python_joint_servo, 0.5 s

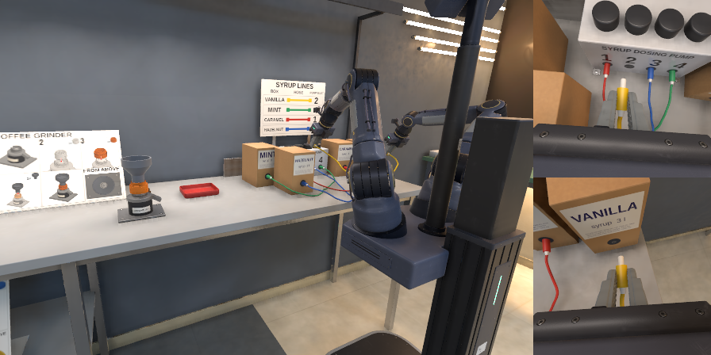R joints -104 -37 -100 97 -74 50 29, 538 -433 1031, 56 -9 -82, -16 -99 0, 14. L joints -47 48 -28 70 -18 44 37, 635 -17 1080, 57 1 -82, 2 -100 0, 14. Torso joints 523. Base. Camera -519 857 1293, 85 -45 -26, -46 -89 3
right.servo_j([-1.810, -0.651, -1.753, 1.691, -1.288, 0.881, 0.503])
right.gripper.move(0.014)
left.servo_j([-0.815, 0.836, -0.488, 1.227, -0.317, 0.771, 0.640])
left.gripper.move(0.014)
torso.move(0.523)
base.move(0.000, 0.000, 0.000)

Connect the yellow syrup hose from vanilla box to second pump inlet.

right.servo_j([-1.918, -0.788, -1.801, 1.565, -1.301, 0.893, 0.310])
right.gripper.move(0.000)
left.servo_j([-0.698, 1.040, -0.445, 1.067, -0.288, 0.692, 0.620])
left.gripper.move(0.001)
